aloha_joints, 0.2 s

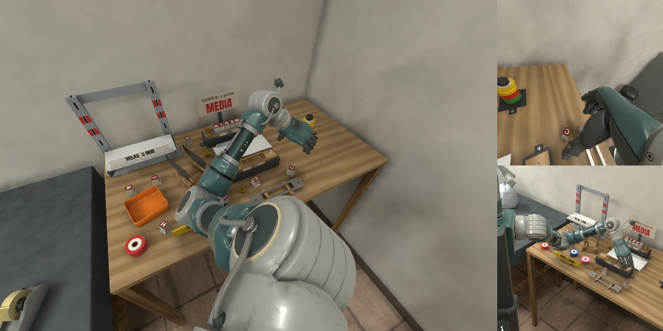R joints 43 20 81 108 -73 -88 66, 95 -658 980, 3 -37 -93, -100 -7 -1, 86, tips 15 -12 123, 18 105 124, 4 72 118, -13 80 121, -27 92 108. Torso joints 724. Base. Head -72 47. Camera 77 -81 1446, 22 -65 -73, -95 -32 0
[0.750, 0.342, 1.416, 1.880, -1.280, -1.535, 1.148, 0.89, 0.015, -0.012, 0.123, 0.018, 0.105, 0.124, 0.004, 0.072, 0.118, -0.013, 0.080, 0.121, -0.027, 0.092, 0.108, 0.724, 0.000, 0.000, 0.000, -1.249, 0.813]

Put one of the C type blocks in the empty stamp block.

[0.749, 0.342, 1.416, 1.880, -1.280, -1.535, 1.149, 0.74, 0.015, -0.012, 0.123, 0.016, 0.106, 0.124, 0.006, 0.044, 0.076, -0.011, 0.040, 0.070, -0.021, 0.038, 0.069, 0.724, 0.000, 0.000, 0.000, -1.247, 0.813]
